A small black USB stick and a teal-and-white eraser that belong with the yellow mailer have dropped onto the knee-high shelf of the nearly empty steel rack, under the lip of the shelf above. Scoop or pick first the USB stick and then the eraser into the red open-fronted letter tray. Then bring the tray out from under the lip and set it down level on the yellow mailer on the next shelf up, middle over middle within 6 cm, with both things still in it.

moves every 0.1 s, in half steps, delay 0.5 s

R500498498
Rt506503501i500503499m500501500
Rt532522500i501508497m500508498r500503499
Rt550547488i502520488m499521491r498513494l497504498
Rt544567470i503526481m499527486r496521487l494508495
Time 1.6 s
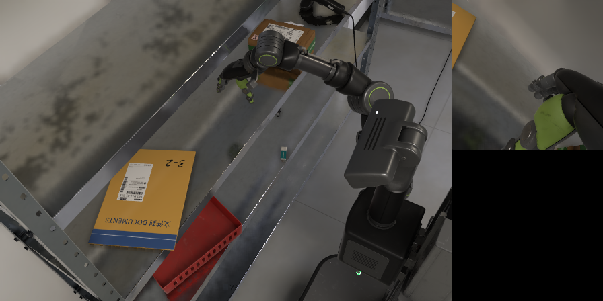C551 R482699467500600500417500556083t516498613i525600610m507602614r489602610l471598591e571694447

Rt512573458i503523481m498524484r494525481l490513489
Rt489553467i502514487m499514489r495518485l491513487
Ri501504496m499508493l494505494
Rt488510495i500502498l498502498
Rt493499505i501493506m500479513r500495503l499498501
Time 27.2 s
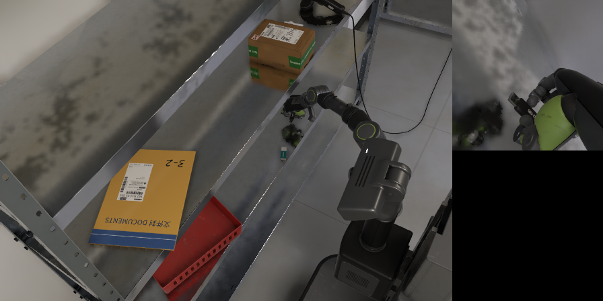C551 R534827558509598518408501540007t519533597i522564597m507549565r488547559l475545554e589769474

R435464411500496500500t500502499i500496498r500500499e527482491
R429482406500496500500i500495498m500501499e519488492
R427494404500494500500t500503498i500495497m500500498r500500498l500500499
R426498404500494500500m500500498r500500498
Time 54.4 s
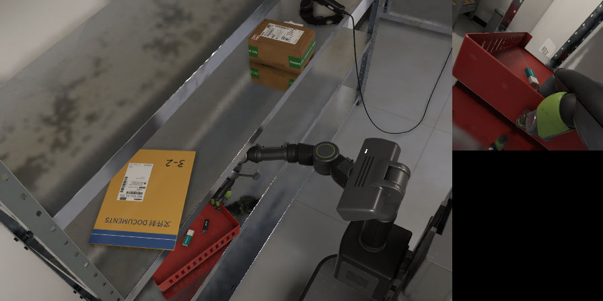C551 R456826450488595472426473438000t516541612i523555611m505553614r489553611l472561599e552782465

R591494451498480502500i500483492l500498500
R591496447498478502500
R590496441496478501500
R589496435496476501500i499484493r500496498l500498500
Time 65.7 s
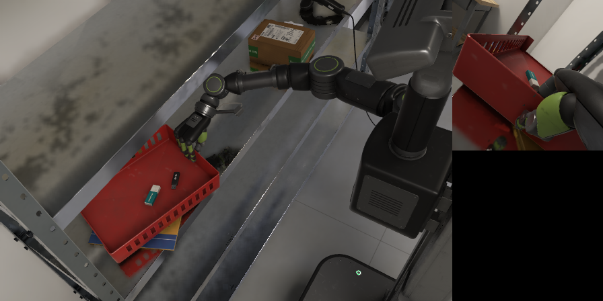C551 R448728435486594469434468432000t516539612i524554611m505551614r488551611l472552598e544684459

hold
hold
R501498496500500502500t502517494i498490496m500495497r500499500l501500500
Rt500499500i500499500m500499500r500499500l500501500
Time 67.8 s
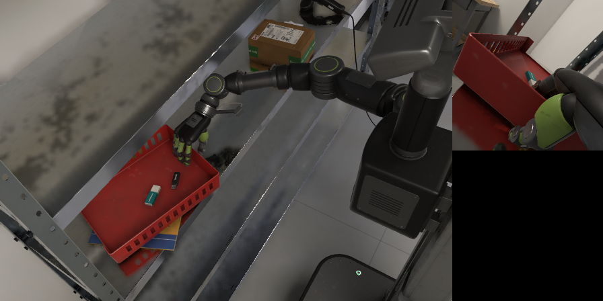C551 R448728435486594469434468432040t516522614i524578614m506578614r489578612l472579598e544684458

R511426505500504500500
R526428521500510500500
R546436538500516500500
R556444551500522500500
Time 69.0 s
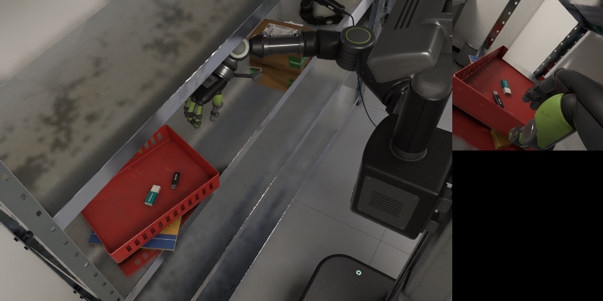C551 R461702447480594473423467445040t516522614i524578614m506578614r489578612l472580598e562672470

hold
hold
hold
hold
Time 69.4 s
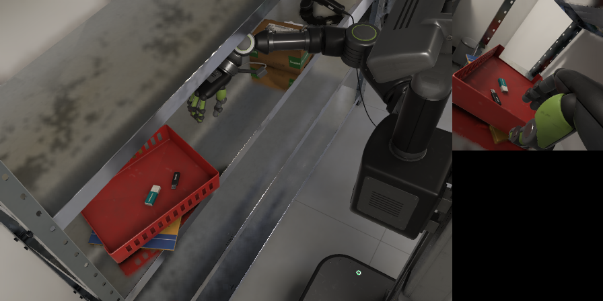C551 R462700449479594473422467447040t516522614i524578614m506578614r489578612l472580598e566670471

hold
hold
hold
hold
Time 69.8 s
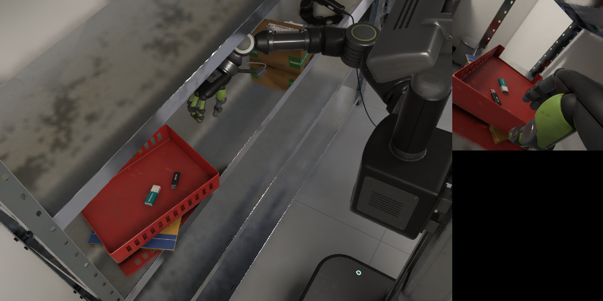C551 R462700449479594473422467447040t516522614i524578614m506578614r489578612l472580598e566671471

hold
hold
hold
hold
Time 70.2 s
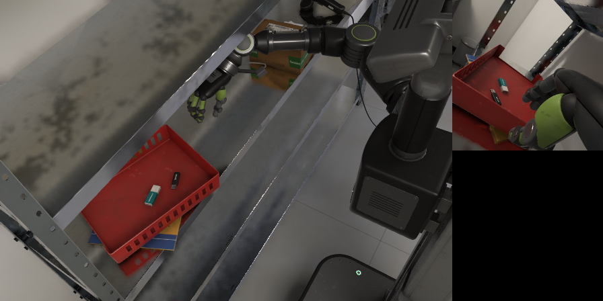C551 R462700449479594473422467447040t516522614i524578614m506578614r489578612l472580598e566671471

done
